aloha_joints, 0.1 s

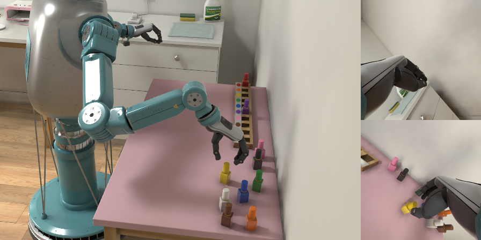R joints -16 54 53 104 53 -77 13, 378 -637 850, 0 0 -100, 86 -52 0, 38, tips 15 20 125, 21 73 125, 4 74 125. L joints 19 88 -53 137 -47 -59 118, 476 337 854, 71 1 -71, -71 -1 -71, 0, tips 14 -43 124, 21 -53 125, 4 -49 125. Torso joints 199. Base. Camera -112 -1529 1560, 31 81 -51, 94 -34 3
[0.339, 1.536, -0.930, 2.400, -0.821, -1.038, 2.058, 0.00, 0.014, -0.043, 0.124, 0.021, -0.053, 0.125, 0.004, -0.049, 0.125, -0.275, 0.937, 0.931, 1.815, 0.927, -1.352, 0.234, 0.39, 0.015, 0.020, 0.125, 0.021, 0.073, 0.125, 0.004, 0.074, 0.125, 0.199, 0.000, 0.000, 0.000]

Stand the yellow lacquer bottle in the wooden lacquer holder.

[0.339, 1.536, -0.930, 2.400, -0.820, -1.038, 2.058, 0.00, 0.013, -0.045, 0.123, 0.021, -0.051, 0.124, 0.004, -0.049, 0.125, -0.275, 0.911, 0.895, 1.800, 0.902, -1.306, 0.225, 0.39, 0.015, 0.020, 0.125, 0.021, 0.073, 0.125, 0.004, 0.074, 0.125, 0.199, 0.000, 0.000, 0.000]
